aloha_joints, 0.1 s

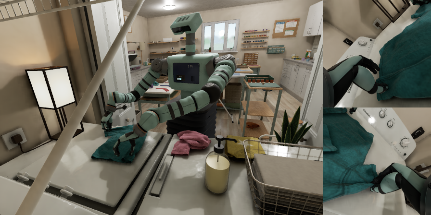R joints 23 37 -12 99 56 -89 47, 519 -297 25, -1 0 -100, 100 4 -1, 0, tips 10 30 106, 18 38 104, 5 42 105. L joints 74 21 -76 53 74 -31 18, 643 -19 43, 22 -9 -97, -70 67 -22, 40, tips 13 -13 104, 18 -66 105, 3 -66 105. Torso joints 342. Base. Camera 1013 470 470, -76 -55 -35, -57 82 -6
[1.285, 0.361, -1.330, 0.917, 1.291, -0.537, 0.320, 0.50, 0.013, -0.013, 0.104, 0.018, -0.066, 0.105, 0.003, -0.066, 0.105, 0.405, 0.642, -0.214, 1.732, 0.978, -1.554, 0.813, 0.00, 0.010, 0.030, 0.106, 0.018, 0.038, 0.104, 0.005, 0.042, 0.105, 0.342, 0.000, 0.000, 0.000]

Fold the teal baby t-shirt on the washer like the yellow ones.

[1.286, 0.361, -1.330, 0.914, 1.297, -0.538, 0.314, 0.50, 0.012, -0.012, 0.104, 0.018, -0.066, 0.105, 0.003, -0.065, 0.105, 0.404, 0.641, -0.215, 1.727, 0.976, -1.549, 0.809, 0.00, 0.015, 0.058, 0.094, 0.015, 0.025, 0.098, 0.005, 0.034, 0.101, 0.342, 0.000, 0.000, 0.000]
